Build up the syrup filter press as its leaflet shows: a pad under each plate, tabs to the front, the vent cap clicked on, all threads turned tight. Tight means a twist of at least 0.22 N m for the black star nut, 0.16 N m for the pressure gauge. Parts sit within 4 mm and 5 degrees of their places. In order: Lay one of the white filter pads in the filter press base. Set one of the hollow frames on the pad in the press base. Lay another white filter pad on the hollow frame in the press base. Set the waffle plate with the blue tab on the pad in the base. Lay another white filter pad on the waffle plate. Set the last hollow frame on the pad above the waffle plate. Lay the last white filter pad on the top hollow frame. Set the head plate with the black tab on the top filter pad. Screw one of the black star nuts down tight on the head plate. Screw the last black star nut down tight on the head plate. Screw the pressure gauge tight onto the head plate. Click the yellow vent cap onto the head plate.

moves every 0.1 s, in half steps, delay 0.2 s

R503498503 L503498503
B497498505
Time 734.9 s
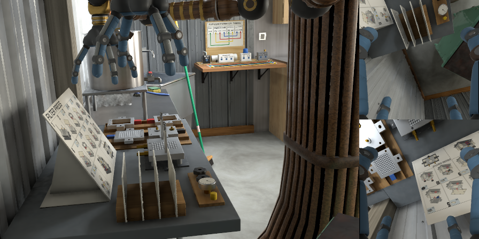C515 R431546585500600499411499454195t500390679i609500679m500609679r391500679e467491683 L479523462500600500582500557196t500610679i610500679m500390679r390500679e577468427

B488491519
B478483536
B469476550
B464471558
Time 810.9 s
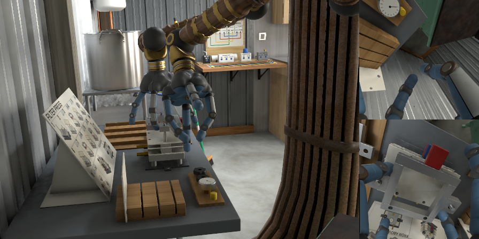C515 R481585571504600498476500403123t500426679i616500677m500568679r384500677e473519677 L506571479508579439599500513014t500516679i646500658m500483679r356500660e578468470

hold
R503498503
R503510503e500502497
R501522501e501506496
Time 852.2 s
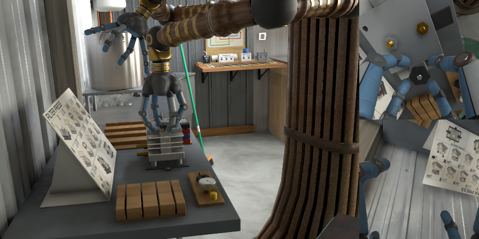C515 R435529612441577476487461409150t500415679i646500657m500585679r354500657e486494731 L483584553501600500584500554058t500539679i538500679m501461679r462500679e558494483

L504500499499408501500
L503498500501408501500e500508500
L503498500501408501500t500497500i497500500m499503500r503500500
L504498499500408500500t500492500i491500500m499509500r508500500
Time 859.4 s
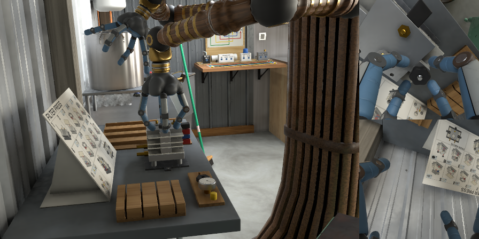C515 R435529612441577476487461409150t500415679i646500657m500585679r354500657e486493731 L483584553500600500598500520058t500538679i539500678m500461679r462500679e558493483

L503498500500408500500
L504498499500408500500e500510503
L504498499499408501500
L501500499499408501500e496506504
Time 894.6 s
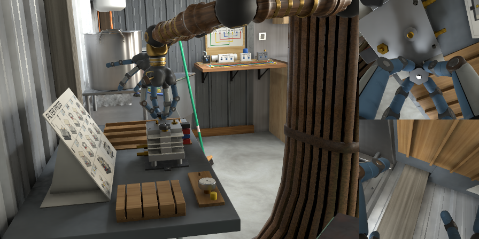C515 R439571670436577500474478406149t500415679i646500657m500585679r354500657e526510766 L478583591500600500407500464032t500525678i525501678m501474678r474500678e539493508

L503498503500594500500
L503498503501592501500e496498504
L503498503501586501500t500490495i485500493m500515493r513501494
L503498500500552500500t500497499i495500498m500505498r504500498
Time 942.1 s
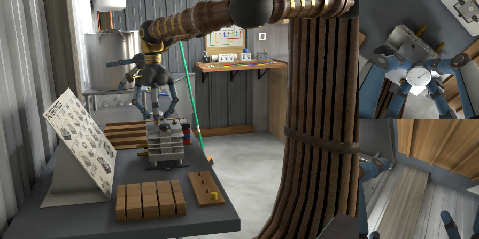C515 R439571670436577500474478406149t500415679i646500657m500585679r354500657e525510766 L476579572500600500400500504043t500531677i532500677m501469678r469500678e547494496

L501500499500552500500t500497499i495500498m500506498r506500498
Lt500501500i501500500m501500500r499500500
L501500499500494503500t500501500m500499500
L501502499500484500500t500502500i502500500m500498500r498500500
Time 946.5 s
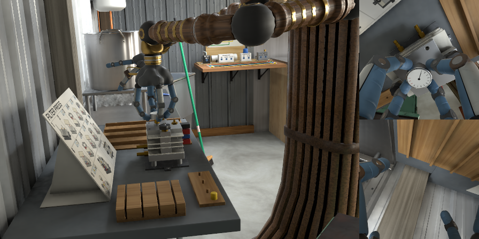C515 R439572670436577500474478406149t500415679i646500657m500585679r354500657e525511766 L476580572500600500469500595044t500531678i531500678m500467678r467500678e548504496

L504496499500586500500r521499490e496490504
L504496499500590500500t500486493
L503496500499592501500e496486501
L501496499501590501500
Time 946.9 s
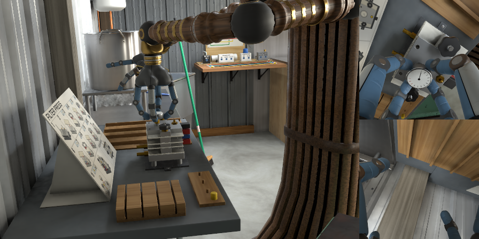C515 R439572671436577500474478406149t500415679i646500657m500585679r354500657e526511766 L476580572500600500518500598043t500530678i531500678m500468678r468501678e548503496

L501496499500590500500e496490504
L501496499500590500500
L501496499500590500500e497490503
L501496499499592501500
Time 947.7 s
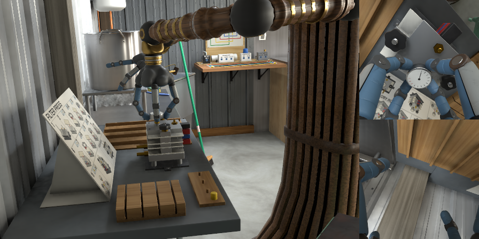C515 R439572670436577500474478406149t500415679i646500657m500585679r354500657e525511766 L476580572500600500600500497043t500531678i531500678m499468678r468501678e547499496

L500496500500590500500
L500496500499590501500
L500496500500592503500e497494503
L500496500501592501500t500485493i478501489m501522489r521498490
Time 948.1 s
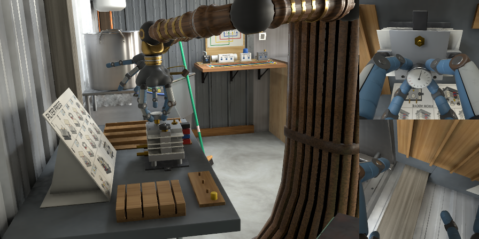C515 R439572670436577500474478406149t500415679i646500657m500585679r354500657e525511766 L476580571500600500575500433043t500531678i531500678m500468678r468501678e547497496

L500496500500590500500e496496507
L501496501500590500500
L501496501501590501500e497494503
L501494501501590501500
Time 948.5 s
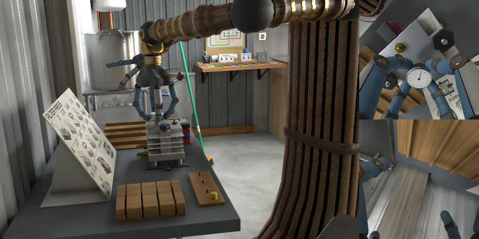C515 R439571670436577500474478406149t500415679i646500657m500585679r354500657e525511766 L476580571500600500513500401043t500531678i531500678m500468678r468500678e547496496

L501494501501592501500i479500489m499521490r520498490
L501496501501592501500e497496503
L501496501500590503500
L503494503499590501500e497496506
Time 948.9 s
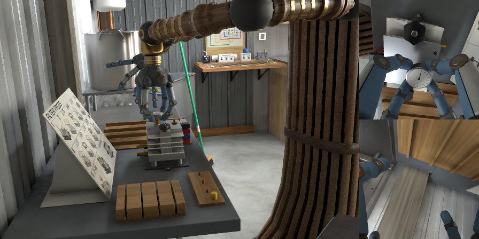C515 R439572670436577500474478406149t500415679i646500657m500585679r354500657e525511766 L476580571500600500446500416043t500531678i531500678m501468678r468500678e547496496

L503494503500590500500
L503496503500590500500r519499491e496498504
L504494501501592501500
L504494501500592500500e499496501
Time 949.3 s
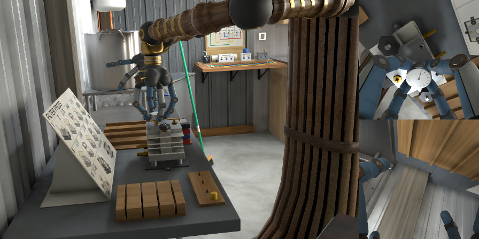C515 R438571670436577500474478406149t500415679i646500657m500585679r354500657e526510766 L476580571500600500404500471043t500530678i531500678m500468678r468500678e547494496

L503494500500590500500
L504494501500584500500t500490495i485500493m500516493r514499494e497498506
L504494501500550500500t500497499i495500498m500506498r505500498
L503496500501512501500t500501500i501500500m500499500r499500500
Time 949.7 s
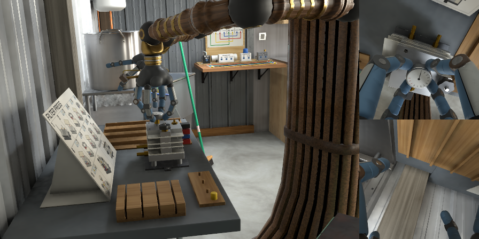C515 R439572671436577500474478406149t500415679i646500657m500585679r354500657e525511766 L475580571500600500408500540043t500530678i531500678m500468678r468500678e547494496

L503496500501494501500t500501500r499500500
L503498500500486500500t500502500i501500500m500499500r498500500
L503500500500456500500t500502499i502500499m500498499r498500499
L504500499500422500500t500506500i506500500m499495500r494500500e499502501
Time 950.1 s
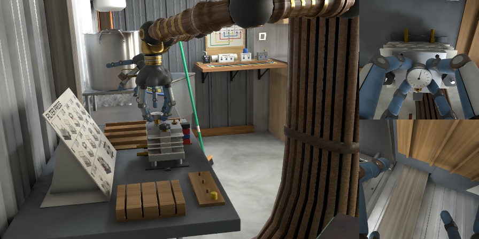C515 R439572670436577500474478406149t500415679i646500657m500585679r354500657e526510766 L476580572499600500418499558047t500532679i533500679m500466679r466500678e547494496

L504500499500408500500t500511500i512500499m499489499r490500500
L503498500500408500500i511500500m500491500r492500501e497504506
L501496499500408500500i506500501r494500501
L504500499500408500500i502500501m500499501e497506503
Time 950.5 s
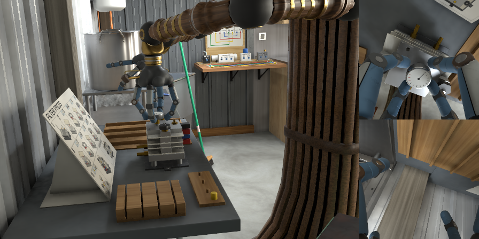C515 R439572671436577500474478406149t500415679i646500657m500585679r354500657e525511766 L476580572500600500401500511058t500538678i539500678m500461678r461500678e547494496

L504502499500408500500
L501496499500408500500e499502501
L503496500501408501500
L504498499500408500500e499506504
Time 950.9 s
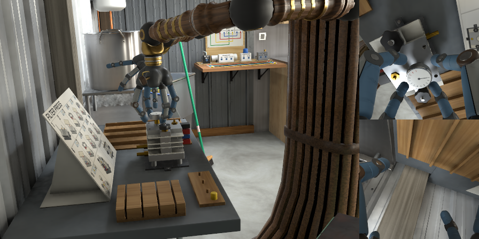C515 R439572671436577500474478406149t500415679i646500657m500585679r354500657e525511766 L476580572500600500418500443070t500544678i545500679m500455679r456500679e547495496

L504498499500408500500
L503500500500410500500e496508507
L503502500500410500500e497504503
L503496500500408500500
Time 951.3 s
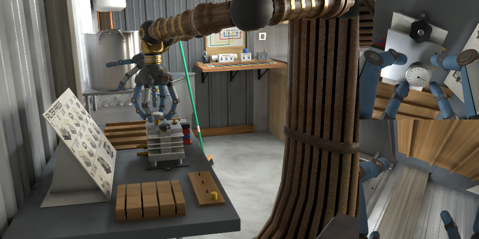C515 R439571670436577500474478406149t500415679i646500657m500585679r354500657e526510766 L476579572499600500476500403069t500544678i545500679m500456679r456500679e547496496

L503498500501408499500e500508503
L501496499501408501500
L504500499500408500500e497508503
L506500500500408500500
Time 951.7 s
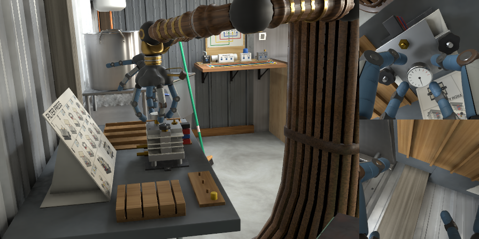C515 R438571671436577500474478406149t500415679i646500657m500585679r354500657e525511766 L475580572500600500545500411069t500544678i545500679m500456679r456500679e547497496

L501496499500408500500e499508504
L501496499501408501500
L504500499501410501500e499506501
L506500500500410500500
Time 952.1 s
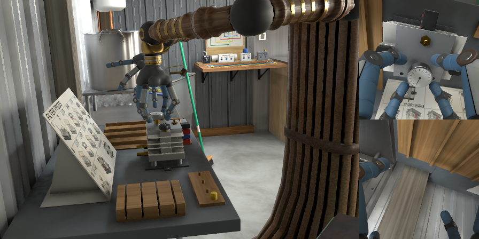C515 R439571670436577500474478406149t500415679i646500657m500585679r354500657e525511766 L475580572500600500593500463069t500544678i545500679m500456679r455500679e547498496

L503496500500408500500e497510506
L503498500500408500500e499506504
L504500499500408500500
L504500499501408501500e499514504
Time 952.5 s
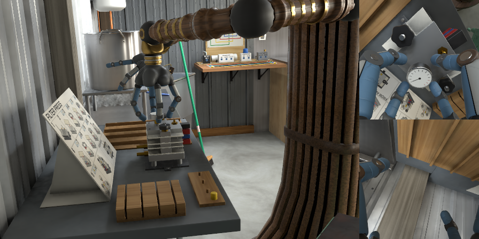C515 R439571670436577500474478406149t500415679i646500657m500585679r354500657e525511766 L476580572500600500595500533069t500544678i545500679m500456679r455500679e547500496

L501498499501408501500
L503498500500408500500e499510504
L504498499500410500500t500501501i499500500m500501500r501500500e499504501
L503498500500410500500t500495501i494500500m500506500r506500500
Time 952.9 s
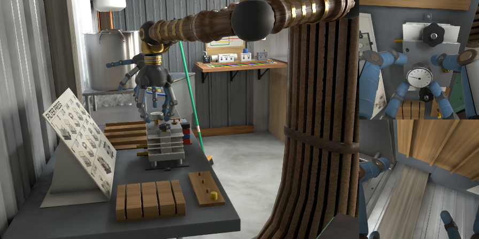C515 R439572670436577500474478406149t500415679i646500657m500585679r354500657e526510766 L475580572500600500550500587069t500544678i545500679m500456679r455500679e548502496

L503498500501408501500t500489500i488500500m500512500r512500500e497514506
L504498499501430501500t500487500i488500500m500512500r512500500
L504498499500468500500t500496498i495500498m500505498r505500498
L503498500500492500500t500491497i487500495m500513495r513500495
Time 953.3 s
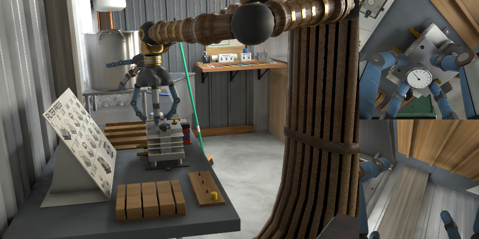C515 R439572671436577500474478406149t500415679i646500657m500585679r354500657e525511766 L475580572500600500481500598060t500540679i540500679m500460679r460500679e548504496

L503498500t500486493i480500490m500521490r521500490
Lt500483493i476500489m500526488r525500488
L503498500500510500500i477500489m500525488r524500488
L503498500500524500500t500485493
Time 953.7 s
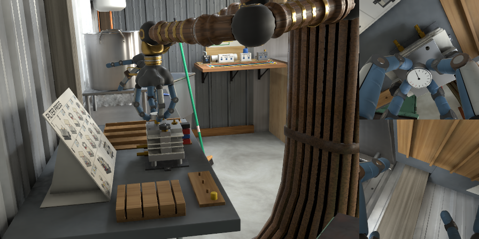C515 R439572670436577500474478406149t500415679i646500657m500585679r354500657e525511766 L476580572500600500467500594044t500531677i532500677m500468678r468500678e548505496

L503498500500546500500e494492506
L503498500500572500500
L503498500500586500500e496490504
L503498500500590500500
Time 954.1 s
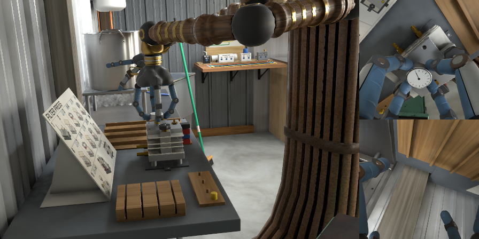C515 R439572670436577500474478406149t500415679i646500657m500585679r354500657e526511766 L476580572500600500486500599043t500531677i531500677m500468678r468500677e548504496

L501498499500590500500e496490504
L501498499500590500500
L501498499500590503500e497490500
L501496499500592503500
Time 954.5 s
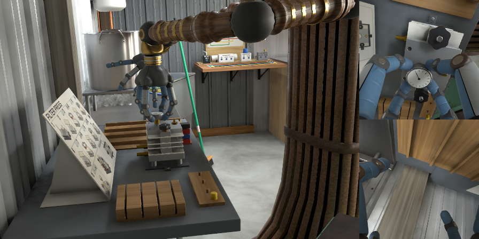C515 R439572670436577500474478406149t500415679i646500657m500585679r354500657e526511766 L476580572500600500551500586043t500531677i531500677m500468678r468500677e548502496

L501496499500592500500e494492506
L501498499500590500500
L501498499499590501500e497490503
L503496500499590501500
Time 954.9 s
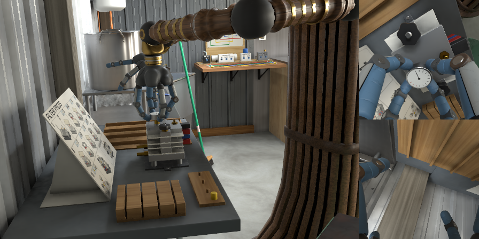C515 R439571671436577500474478406149t500415679i646500657m500585679r354500657e525511766 L476580572500600500595500532043t500531678i531500677m500468678r468501677e548500496

L500496500500590500500
L500496500500590500500r524498488e497494503
L503496500500590503500
L503496500501592501500e499492501
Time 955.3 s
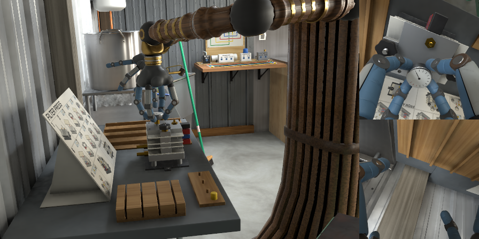C515 R439572670436577500474478406149t500415679i646500657m500585679r354500657e525511766 L476580571500600500593500463043t500531678i531501677m500469678r468501678e547499496

L500496500500592500500
L501496501499590501500
L503496500500590503500e499494501
L503496500501590501500
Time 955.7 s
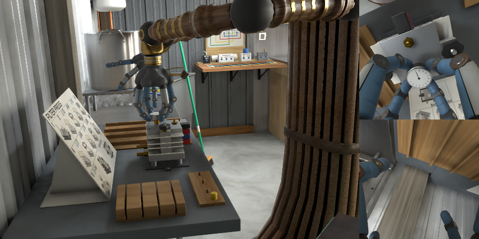C515 R439571670436577500474478406149t500415679i646500657m500585679r354500657e525511766 L476580571500600500546500411043t500531678i531501677m500469678r469500677e547497496

L501496501500590500500
L501496501500590500500e497494503
L501496501501590501500
L503496500501592501500e499498504
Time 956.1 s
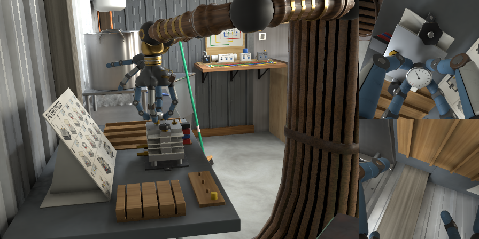C515 R439572670436577500474478406149t500415679i646500657m500585679r354500657e525511766 L476580571500600500479500402043t500531678i531501677m501469678r469500677e547496496

L503496500500592500500
L503496500499590501500e496496504
L503496500501590501500
L503496500501590501500e500500503
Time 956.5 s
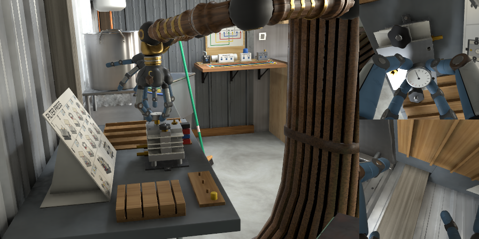C515 R439571670436577500474478406149t500415679i646500657m500585679r354500657e526510766 L476580571500600500420500440043t500531678i531501677m501468678r469500678e547495496

L503496500500590500500
L503496500500590500500e496496504
L503496500501590501500
L503496500501584501500t500488495i482499492m499519491r518499492e499498504
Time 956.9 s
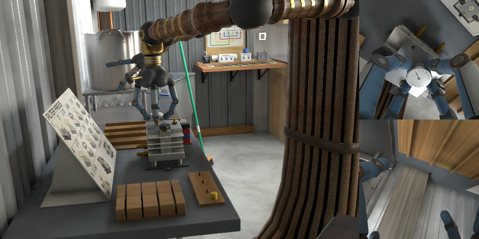C515 R439571670436577500474478406149t500415679i646500657m500585679r354500657e526510766 L476580571500600500400500506043t500531678i531500677m501468678r469500678e547494496

L503496500500550500500t500496498i494500497m500507497r506500497
Lt500501500i501500500m501500500r499500500
L503498500500496500500t500502500m500499500
L503500500500484500500t500502500i501500500m500499500r499500500
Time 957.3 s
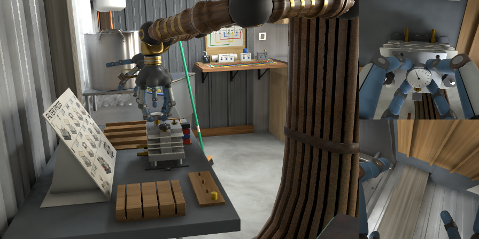C515 R439571670436577500474478406149t500415679i646500657m500585679r354500657e526510766 L476580571500600500419500558044t500531678i531500678m500468678r468500678e547493496

L503500500501454501500t500502500i502500500m500498500r498500500
L504500499501424501500t500506500i506500500m500494500r494500500e500506500
L504498499500410500500t500510500i512500500m499489499r490500500
L503498500500408500500t500509501i510500501m499491500e496504504
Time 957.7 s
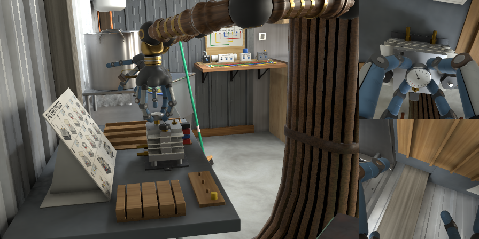C515 R439572671436577500474478406149t500415679i646500657m500585679r354500657e526511766 L476580572500600500410500544050t500534678i534501678m501465679r466500678e547494496

Re494500497 L503498500500408500500i506500501r494500501
L504498499500408500500
L501496499500408500500t500501500
L504502499500408500500r499500500
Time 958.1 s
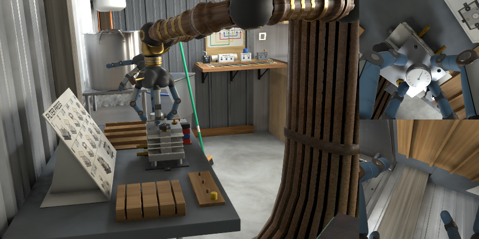C515 R439572671436577500474478406149t500415679i646500657m500585679r354500657e525511766 L476580572500600500403500475069t500543679i545500679m500455679r457500678e547494496

L501498499500408500500e497510506
L504498499500408500500
L504498499500408500500e499502501
L504500499500408500500
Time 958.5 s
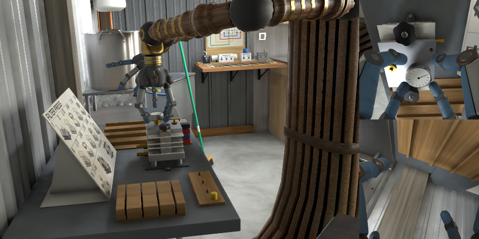C515 R439572670436577500474478406149t500415679i646500657m500585679r354500657e525510766 L475580572500600500443500418070t500544679i545500679m500455679r456500679e547496496

L503496500500408500500e499506504
L503498500501410501500
L503500500501410501500e497506503
L504502499501408499500
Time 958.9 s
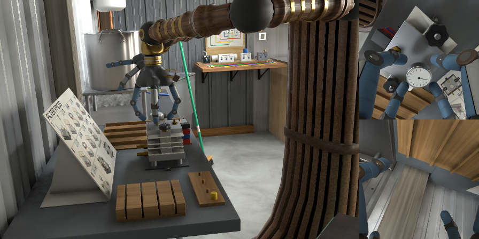C515 R439571671436577500474478406149t500415679i646500657m500585679r354500657e525510766 L476580572500600500512500401070t500544679i545500679m500455679r455500679e547496496

L501496499500408500500e496508507
L503496500500408500500e496504507
L504500501500408500500
L504500499500408500500e499508501
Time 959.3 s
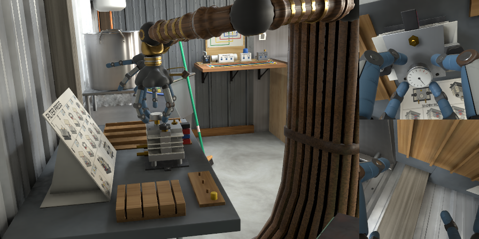C515 R439571670436577500474478406149t500415679i646500657m500585679r354500657e525510766 L475580571500600500574500433070t500544679i545500679m500455679r455500679e547498496

L501496499501408501500
L503498500501408501500e500510503
L504498499500410500500
L504498499500410500500e496510507
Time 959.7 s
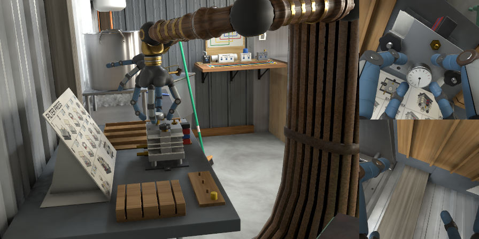C515 R439572671436577500474478406149t500415679i646500657m500585679r354500657e525511766 L476580572500600500600500498070t500544679i545500679m500455679r455500679e547499496

L503500500500408500500e499506501
L501498499501408501500
L504498499501408501500e499514504
L504496499500408500500
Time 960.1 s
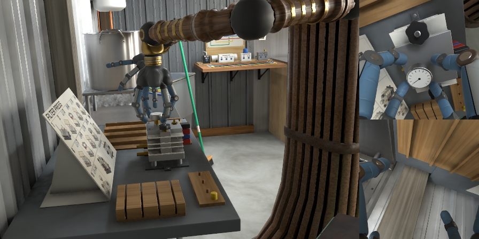C515 R439572670436577500474478406149t500415679i646500657m500585679r354500657e525511766 L476580572500600500577500564070t500544679i545500679m500455679r455500679e547501496

L504500499500408500500m500501500e497508506
L503500500500408500500t500494500i494500500m500506500r506500500
L503498500501408501500t500489500i488500500m500512500r512500500e497512506
L503498500501430501500t500488500i488500500m500512500r512500500
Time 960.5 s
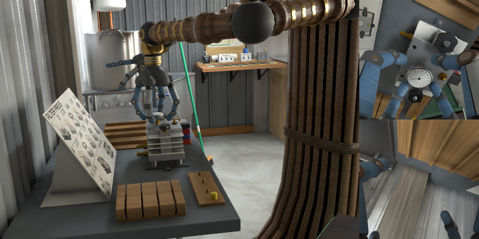C515 R439572670436577500474478406149t500415679i646500657m500585679r354500657e525510766 L476580571500600500516500599070t500544679i545500679m500455679r455500679e548503496

L504498499500468500500t500498499i495500498m500504498r504500498
L504498499t500492497i487500495m500513495r512500495
Lt500486493i480500490m500521490r520500490
Lt500482492i475499488m500525488r525500488
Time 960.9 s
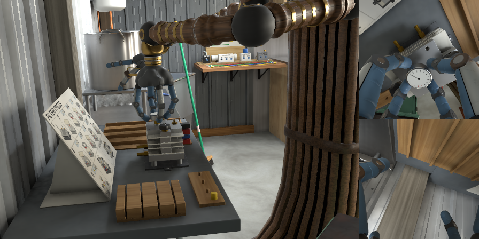C515 R439572670436577500474478406149t500415679i646500657m500585679r354500657e525510766 L476580572500600500466500594048t500533679i534500679m500466679r466500679e548505496

L503498500500510500500
L503496500501524501500t500485493
L503496500501546501500i477500489e497490500
L503496500500570500500m501524488
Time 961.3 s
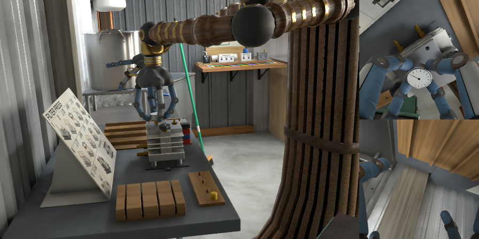C515 R439572670436577500474478406149t500415679i646500657m500585679r354500657e525510766 L476580571500600500469500595043t500531677i531500677m500468677r468500677e548505496

L503496500500586500500e494490506
L503496500500590500500
L503498500499592501500e496490504
L503496500500592500500
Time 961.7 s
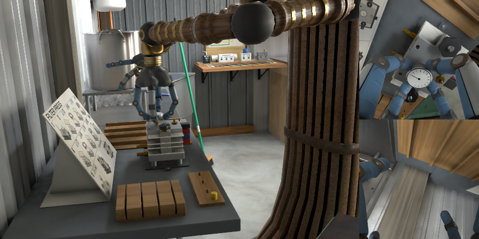C515 R439571670436577500474478406149t500415679i646500657m500585679r354500657e525511766 L476580572500600500518500598043t500531677i531500677m500468677r468500677e548503496

L501496499500590500500e496492504
L501496499500590500500
L503496500500590500500e496492504
L503496500500590500500
